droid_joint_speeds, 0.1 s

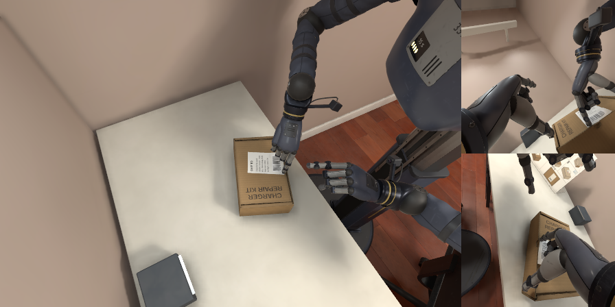R joints 35 31 -76 116 39 -61 4, 332 11 89, -2 -7 -100, 27 96 -7, 71, tips 15 -12 123, 16 104 124, 7 44 75, -10 40 66, -21 39 60. L joints -37 46 -45 127 -115 -54 121, 291 142 196, 85 -20 -49, -48 10 -87, 72, tips 15 12 123, 15 -106 124, 6 -44 74, -10 -41 66, -21 -39 60. Torso joints 874. Base. Camera 512 423 776, 0 -52 -85, -100 1 0

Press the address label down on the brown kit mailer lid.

[0.11, 0.01, 0.08, 0.20, 0.10, -0.21, 0.09, 0.29, 0.000, 0.000, 0.000, 0.000, 0.000, 0.000, 0.000, 0.000, 0.000, 0.000, 0.000, 0.000, 0.000, 0.000, 0.000, -0.01, 0.00, 0.00, 0.00, -0.01, -0.01, 0.00, 0.25, 0.000, 0.000, 0.000, 0.000, 0.000, 0.000, 0.000, 0.000, 0.000, 0.000, 0.000, 0.000, 0.000, 0.000, 0.000, 0.001, 0.000, 0.000, 0.00]
